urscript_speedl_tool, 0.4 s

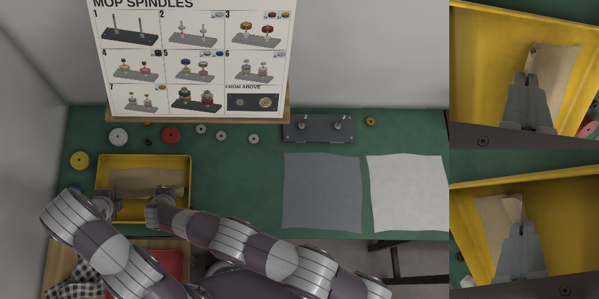R -175 1243 275, 1 90 43, -1 43 -90, 2. L -347 1244 270, 1 91 42, 1 -42 91, 2. Base. Camera 1287, 0 95 32, 100 1 0

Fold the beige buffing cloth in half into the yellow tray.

speedl(in_tool([-0.001, 0.051, 0.016, 0.00, 0.00, 0.00]), a=5) # right
rq_move(243) # right
speedl(in_tool([0.000, -0.052, 0.015, 0.00, 0.00, 0.00]), a=5) # left
rq_move(246) # left
set_base([0.000, 0.000, 0.000])
